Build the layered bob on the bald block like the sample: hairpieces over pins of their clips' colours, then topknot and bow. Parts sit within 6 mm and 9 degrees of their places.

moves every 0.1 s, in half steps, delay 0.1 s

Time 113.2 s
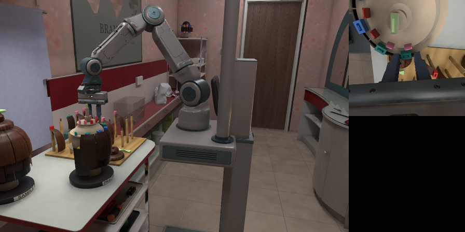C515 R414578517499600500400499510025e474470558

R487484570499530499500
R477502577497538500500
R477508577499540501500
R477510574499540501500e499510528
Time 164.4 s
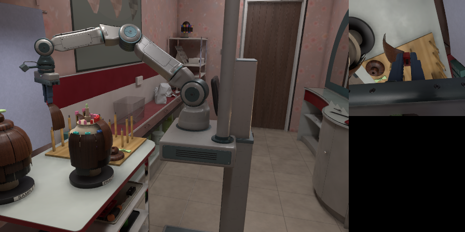C515 R364559525495600503418494556012e449491553

R554424429499524499500
R558424434499524499500
R561426437499524499500
R572438437497524497500
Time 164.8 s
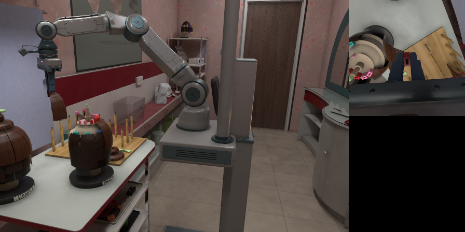C515 R375543511496600503429495570012e456481546

R581456437497522497500
R592478437497514497500
R598494440
R601510446
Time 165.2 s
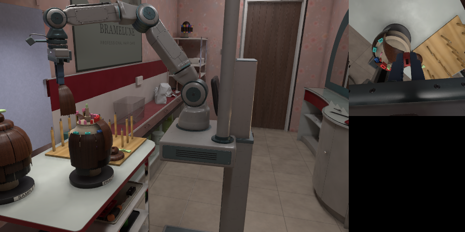C515 R395535496497600502438497579012e471469541

R600522452497500497500
R593546459e544474497
R583568466
R573584472
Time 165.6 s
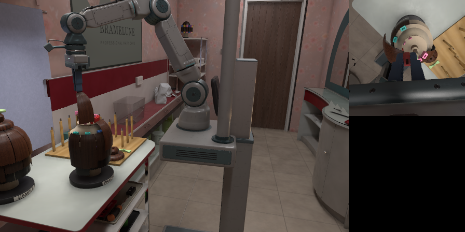C515 R412542487498600501438498579012e479464540

R563588476499498499500
R537580495
R507564519499500499500
R484542532
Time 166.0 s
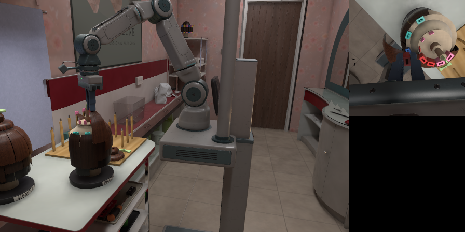C515 R422560485499600500438499578012e480463539

R478522532
R484508521
hold
hold
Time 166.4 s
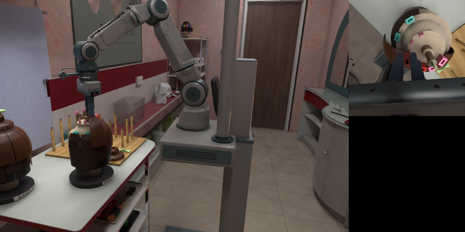C515 R418563490499600500438500579012e478464540

hold
R500504503
R500508506
R498510507
R498510504
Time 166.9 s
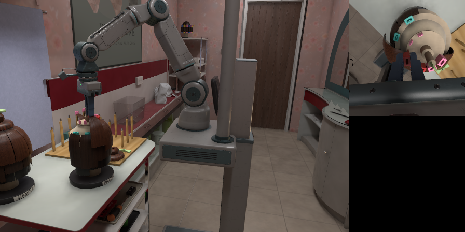C515 R418564490499600500438500579012e478465541

R499512501
R500514500
R500514500
R500514500
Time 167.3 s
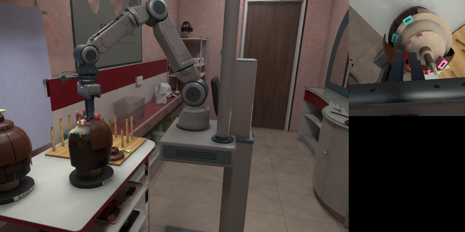C515 R418567490499600500438500579012e476465541

R500516500
R500516500
R500510500499498499500
hold
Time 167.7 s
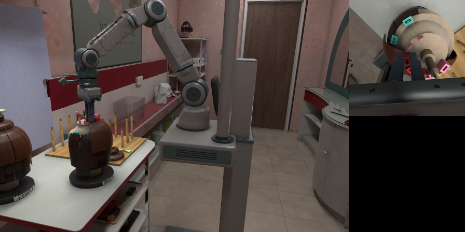C515 R418570490499600500438499578012e475466540

hold
R500500500500500500510
R500500500500500500505
hold
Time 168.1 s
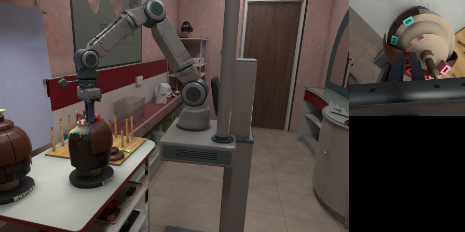C515 R418570490500600499437500578022e475466541

hold
hold
hold
R504480496
R507454493500500500505
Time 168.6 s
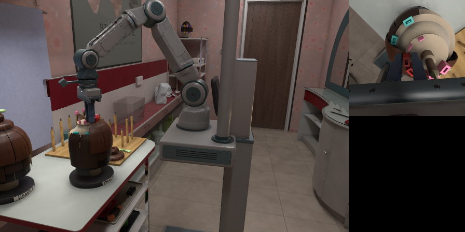C515 R418570490500600499437500578017e475466541

R507422493
R511406495
R534420495501496501500
R565448496503490500500
